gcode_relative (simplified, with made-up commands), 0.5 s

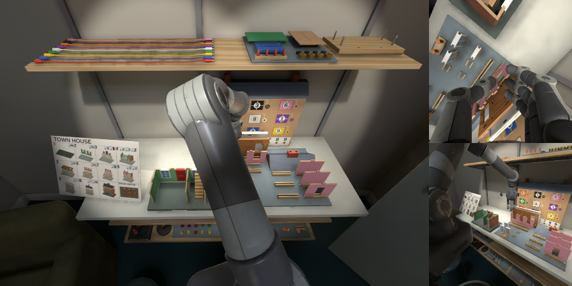R 653 -124 193, 15 4 -99, 94 31 15, 17, tips 0 -21 175, 30 19 178, 0 19 178, -30 19 178. Base. Camera 18 133 889, 68 -21 -70, -30 -96 0

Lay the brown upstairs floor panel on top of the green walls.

G91 G1 X13.4 Y-34.8 Z1.9 A-0.1 B-0.6 C-9.0 S18.0
